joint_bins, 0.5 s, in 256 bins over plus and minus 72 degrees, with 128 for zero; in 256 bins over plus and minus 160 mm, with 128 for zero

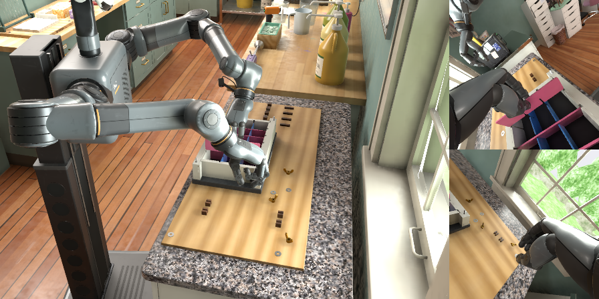R joints 61 116 -60 128 92 -47 31, 521 -378 215, -1 0 -100, 100 10 -1, 14, tips 17 32 124, 25 62 124, 6 62 125, -13 40 67. L joints 92 47 -81 103 127 -50 -43, 483 -82 144, -3 -8 -100, 26 96 -8, 0, tips 17 -39 123, 24 -52 125, 6 -52 124, -14 -43 56. Torso joints 687. Base. Camera 474 -1245 874, -1 84 -55, 100 2 0

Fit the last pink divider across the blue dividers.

128 128 128 128 128 128 128 39 128 128 128 128 128 128 128 128 128 128 128 128 127 127 128 128 127 129 128 0 128 128 128 128 128 128 128 128 128 128 128 128 128 128 128 128
